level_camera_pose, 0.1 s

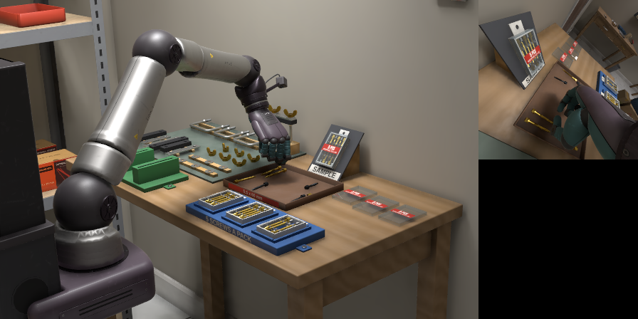R 58 613 1765, -10 99 12, 61 15 -77, 1, tips 18 35 106, 18 59 108, 6 43 74, -10 40 66, -21 39 60. Base. Camera 653, -1 32 95, 100 4 0
R515653691490599512561515423001t500500500i500500500m500500500r500500500l500500500 B500500500

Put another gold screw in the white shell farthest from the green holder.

R515658695489599513562517423001i500499500
